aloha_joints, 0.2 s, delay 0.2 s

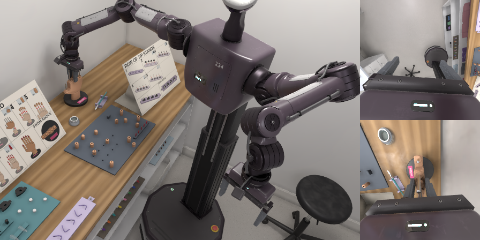R joints 70 88 -105 57 -58 17 -131, 283 -706 991, 0 -1 -100, 27 -96 1, 26. L joints -21 138 18 91 -77 43 114, 471 415 1324, 0 0 -100, 0 -100 0, 110. Torso joints 919. Base. Camera 1032 569 2064, -60 -44 -66, -69 71 15
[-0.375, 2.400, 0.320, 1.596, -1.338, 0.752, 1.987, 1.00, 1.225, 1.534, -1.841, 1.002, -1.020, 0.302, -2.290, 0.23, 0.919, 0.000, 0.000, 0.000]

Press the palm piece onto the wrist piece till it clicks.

[-0.382, 2.410, 0.325, 1.588, -1.339, 0.759, 1.988, 1.00, 1.206, 1.511, -1.856, 0.986, -0.996, 0.325, -2.276, 0.00, 0.918, 0.000, 0.000, 0.000]
